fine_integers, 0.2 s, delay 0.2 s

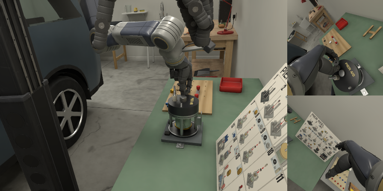R 369 -394 1247, 0 0 -100, 100 0 0, 96, tips 15 -12 123, 21 106 124, 4 106 125, -13 107 122, -28 104 102. L 450 16 995, 1 0 -100, -32 -95 0, 16, tips 14 -30 124, 25 -61 126, 6 -62 125, -10 -43 56, -22 -42 51. Base. Camera 389 -649 1288, -11 90 -42, 99 8 -8
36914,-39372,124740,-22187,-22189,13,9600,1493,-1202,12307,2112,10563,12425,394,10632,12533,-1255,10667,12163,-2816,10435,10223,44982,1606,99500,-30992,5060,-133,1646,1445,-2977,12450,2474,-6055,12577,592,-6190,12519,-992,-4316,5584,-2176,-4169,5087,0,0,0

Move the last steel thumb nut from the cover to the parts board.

36877,-39301,124775,-22181,-22186,9,9600,1492,-1201,12307,2112,10562,12425,393,10631,12533,-1256,10666,12164,-2816,10434,10224,44940,1615,99450,-31084,4304,-16,142,1759,-4596,11962,2268,-5108,12272,574,-5557,12283,-1002,-4372,5553,-2140,-4170,5085,5,-6,-1
